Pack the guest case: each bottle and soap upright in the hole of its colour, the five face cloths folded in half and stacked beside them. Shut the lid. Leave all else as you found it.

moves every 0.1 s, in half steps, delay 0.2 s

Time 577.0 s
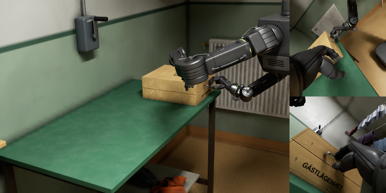C519 R583655736414531540473405515013t512526604i519552605m506552605r491534555l482533550e691630736 L546638677500600500451500413038t512486604i520435605m505435605r492466556l482468550e541591584

Rt501494500i500506501m500506500 L507496482t501503500i500497500m500497500
Rt500498500i500501501m500501500 L507496482i500498500m500498500
R504498497t500496500i500503501m500504500 L509496482t500504500i500497500m500496500
R505498497t500498500m500502500 L509496482t500502500m500498500
R511496496t500497500i500503500m500504500 L509496482t500504500i500496500m500496500
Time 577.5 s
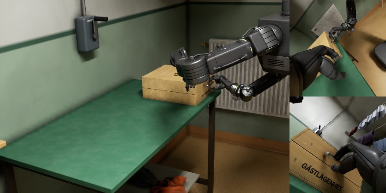C519 R583654736414531540473405515024t513521605i520558606m506557605r491534555l482533550e691630736 L548637674500600500451500413045t513489604i520432605m505432605r492466556l482468550e542590581

R515494493t500499500i500501500m500501500 L509498482t500502500i500498500m500499500
R522490489t500495500i500505500m500505500 L511498482t500504500i500496500m500496500
R528490486t500498500i500501500m500501500 L508498480t500502500i500499500m500499500
R530488488t500493500i500506500m500506500 L508496480t500504500i500496500m500496500
R532488487t500499500i500501500m500501500 L509496482t500502500i500499500m500498500
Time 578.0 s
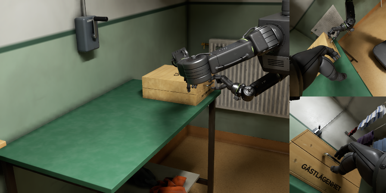C519 R586653734414531540473405515033t512517605i520562606m506563605r491534555l482533550e694629736 L549637670500600500451500413054t512494604i520428605m505428605r492466556l482468550e543588578

R532488487t500494500i500506500m500506500 L509496482t500504500i500495500m500495500
R533490489t500499500i500501500m500501500e520486508 L509496482t500502500i500499500m500499500
R531490492t500494500i500506500m500506500 L509496482t500505500i500495500m500496500
R529490494t500499500i500501500m500501500 L509498482t500502500i500499500m500499500
R530490496t500494500i500506500m500506500 L509498482t500505500i500495500m500495500
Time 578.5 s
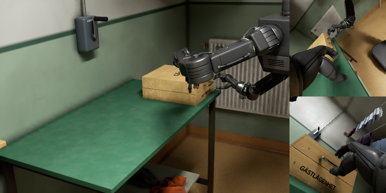C519 R592651732414531540473405515042t512512605i520566606m506567605r491534555l482533550e699627737 L550637667500600500451500413061t512497604i520424605m505424605r492466556l482468550e545586574

R530492498t500498500i500502500m500501500 L509498482t500502500i500498500m500498500
R531492500t500493500i500507500m500506500 L508496480t500504500i500495500m500495500
R529492500t500497500i500502500m500502500 L508496480t500502500i500498500m500498500
R529490500t500493500i500507500m500507500 L509496482t500504500i500496500m500496500
R529490500t500497500i500503500m500503500 L509496482t500502500i500499500m500498500
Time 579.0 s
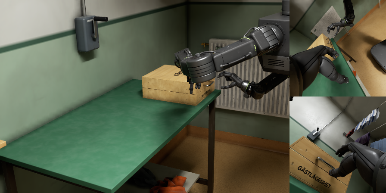C519 R598650732414531540473405515054t512506605i520573606m506573605r491534555l482533550e704624738 L552636663500600500451500413072t512503604i520418605m505419605r492466556l482468550e546585570

R529492502t500492500i500508500m500508500 L509498482t500504500i500497500m500496500
R529492500t500497500i500503500m500503500 L509498482t500502500
R529492502t501492500i500507500m500508500 L508498480t500503499i500496499m500496500
R529492500t501496500i500503500m500504500 L509496482t500501500i499499500m500498500
R527492501t501492499i500507499m499508500 L507496482t500503499i499497499m500497500
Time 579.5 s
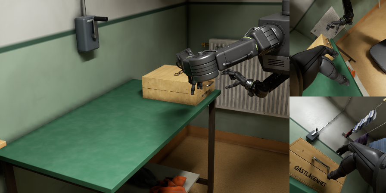C519 R603648732414531540473405515069t512498605i520581606m506580605r491534555l482533550e708621739 L553636659500600500451500413081t512507604i520414605m506414605r492466556l482468550e548583567

R523494502t500497499i500503499m499504500 L507498486t500501500i499500500m500499500
R516496501t500496499i500505499m500505500 L506498489t501502500i500499500m500498500
R510496500
R506498499 Lt500501500
R504498499
